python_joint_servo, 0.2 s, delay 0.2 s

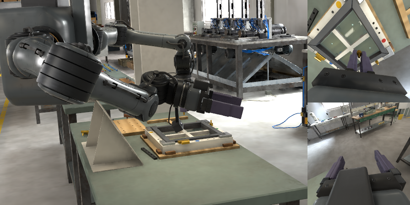R joints 91 60 -120 136 38 -73 68, 536 -202 330, 97 0 -26, 0 -100 0, 94. L joints 77 92 -88 86 -80 1 59, 334 643 142, -1 0 -100, 44 90 0, 14. Torso joints 522. Base. Camera 508 -1308 575, -15 97 -20, 99 14 -6
right.servo_j([1.584, 1.039, -2.095, 2.382, 0.660, -1.274, 1.194])
right.gripper.move(0.094)
left.servo_j([1.340, 1.598, -1.528, 1.509, -1.390, 0.018, 1.032])
left.gripper.move(0.014)
torso.move(0.522)
base.move(0.000, 0.000, 0.000)

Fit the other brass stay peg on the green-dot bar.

right.servo_j([1.587, 1.036, -2.101, 2.382, 0.667, -1.273, 1.192])
left.servo_j([1.381, 1.307, -1.570, 1.236, -1.383, 0.013, 1.562])
left.gripper.move(0.000)
